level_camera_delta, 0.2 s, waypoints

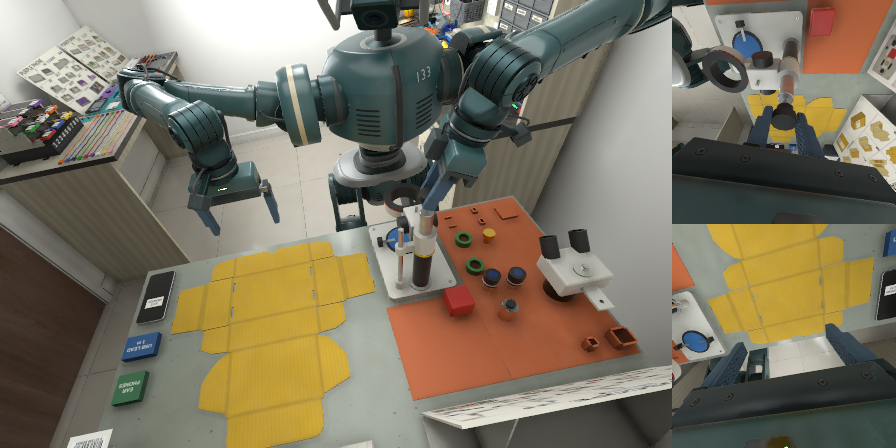R -239 421 423, 0 100 0, -99 0 -15, 110. L 109 377 401, -34 94 4, -11 0 -99, 32. Base. Camera 667, -10 73 68, 99 14 0

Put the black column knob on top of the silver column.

R500500500 L500501500500500500468
